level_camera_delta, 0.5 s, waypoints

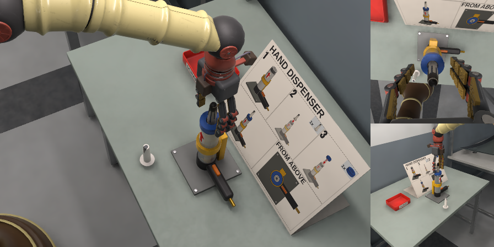R 90 1022 642, -1 100 -1, 56 0 -83, 82. Camera 2041, 2 86 52, 100 -2 0

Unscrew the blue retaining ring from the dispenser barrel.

R499523499500500499452
